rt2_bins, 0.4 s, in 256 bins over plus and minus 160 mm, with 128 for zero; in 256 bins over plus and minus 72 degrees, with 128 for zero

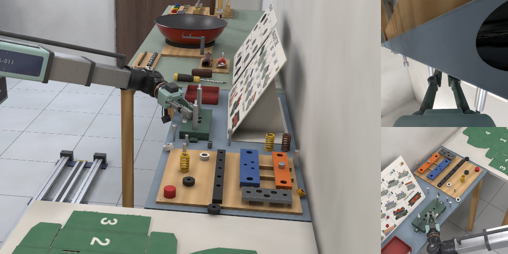R 721 280 846, 69 -70 -17, 71 70 0, 12. Camera 813 -1337 1487, -5 92 -39, 100 7 4

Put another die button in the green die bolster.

0 128 128 126 128 128 128 255
